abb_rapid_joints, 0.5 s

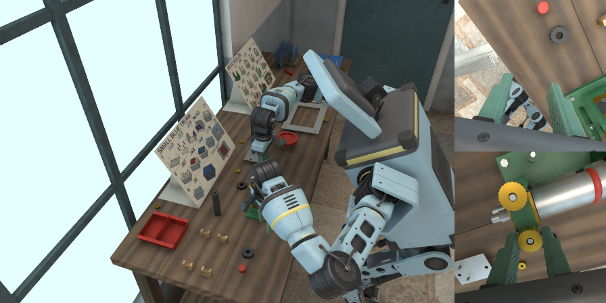R joints 137 0 -90 78 -76 93 -96, 491 73 152, 0 1 -100, 10 99 1, 27. L joints 141 81 -80 120 108 -113 -92, 377 406 200, -1 0 -100, 71 -71 -1, 42. Torso joints 319. Base. Camera 156 1114 1083, 33 -71 -62, -93 -37 -7
T_ROB_R: MoveAbsJ [137.2,-0.1,-89.6,77.6,-75.9,93.1,-95.8], vmax, fine, tool0;
T_ROB_R: g_MoveTo 26.6;
T_ROB_L: MoveAbsJ [141.0,80.9,-79.9,120.2,107.7,-112.9,-91.9], vmax, fine, tool0;
T_ROB_L: g_MoveTo 41.8;
Set_torso [319.4];
Set_base [0.0,0.0,0.0];

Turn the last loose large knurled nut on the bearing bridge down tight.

T_ROB_R: MoveAbsJ [140.8,-0.2,-94.9,78.0,-71.5,88.8,-28.3], vmax, fine, tool0;
T_ROB_R: g_MoveTo 15.8;
T_ROB_L: MoveAbsJ [140.8,80.9,-80.0,120.2,107.6,-112.7,-92.0], vmax, fine, tool0;
Set_torso [320.8];
